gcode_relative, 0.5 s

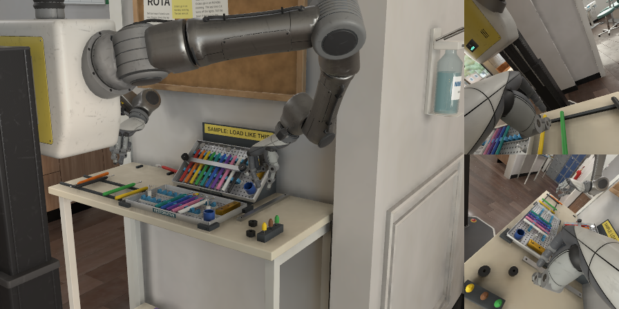R 474 -271 116, 0 0 -100, 0 100 0, 6, tips 16 33 134, 18 62 135, 7 48 68, -11 46 60. L 431 254 111, -27 -2 -96, 91 31 -27, 5, tips 16 -34 133, 17 -64 134, 7 -47 80, -11 -43 71. Camera -645 -1021 545, 77 59 -25, 60 -80 -1

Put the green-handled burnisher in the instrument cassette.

T1 G91 G1 X0.0 Y0.4 Z0.1 A0.0 B0.0 C0.0 S5.1
T2 G91 G1 X0.1 Y1.2 Z-15.4 A-5.1 B5.8 C48.6 S7.7
T2 M100 (thumb) -0.9 7.1 3.3
T2 M100 (index) -2.1 -9.0 3.5
T2 M100 (middle) 0.1 -0.6 1.1
